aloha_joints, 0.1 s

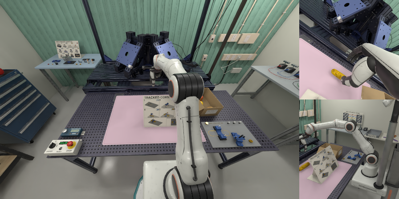R joints -6 35 71 -11 45 -9, 823 104 290, -4 3 -100, 100 7 -3, 72, tips 21 20 176, 33 113 178, 9 113 178, -14 57 94, -30 55 85. Torso joints 579. Base. Camera 24 155 848, 71 -2 -71, -3 -100 0
[-0.101, 0.618, 1.239, -0.191, 0.778, -0.161, 0.53, 0.021, 0.020, 0.176, 0.033, 0.113, 0.178, 0.009, 0.113, 0.178, -0.014, 0.057, 0.094, -0.030, 0.055, 0.085, 0.579, 0.000, 0.000, 0.000]

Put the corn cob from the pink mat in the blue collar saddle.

[-0.098, 0.746, 1.126, -0.255, 0.838, -0.114, 0.53, 0.021, 0.020, 0.176, 0.033, 0.113, 0.178, 0.009, 0.114, 0.178, -0.014, 0.057, 0.094, -0.030, 0.055, 0.085, 0.579, 0.000, 0.000, 0.000]
